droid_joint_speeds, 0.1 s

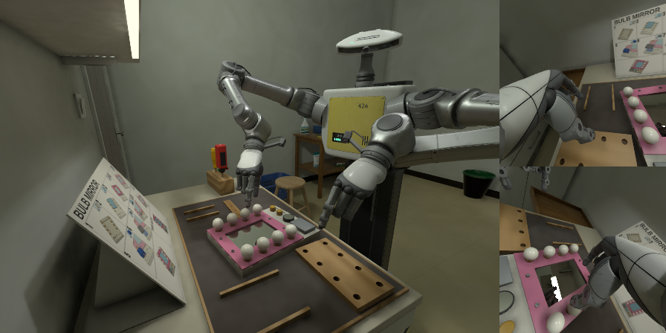R joints 106 52 -107 108 -119 35 -112, 606 -47 133, 8 5 -100, 84 53 10, 46, tips 12 8 134, 16 93 135, 7 47 80, -11 43 71. L joints 64 76 -78 139 25 -67 115, 588 204 165, 22 -29 -93, -96 -24 -15, 46, tips 12 -8 134, 16 -94 136, 7 -47 80, -11 -43 71. Torso joints 685. Base. Camera 1000 444 426, -59 -75 -29, -77 63 -5

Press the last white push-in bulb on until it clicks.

[0.01, 0.50, -0.30, -0.01, 0.33, -0.41, -0.66, 0.56, 0.000, 0.000, 0.000, 0.000, 0.000, 0.000, 0.000, 0.000, 0.000, 0.000, 0.000, 0.000, 0.00, 0.00, 0.00, 0.00, 0.00, 0.01, 0.00, 0.56, 0.000, 0.000, 0.000, 0.000, 0.000, 0.000, 0.000, 0.000, 0.000, 0.000, 0.000, 0.000, 0.000, 0.000, 0.000, 0.00]
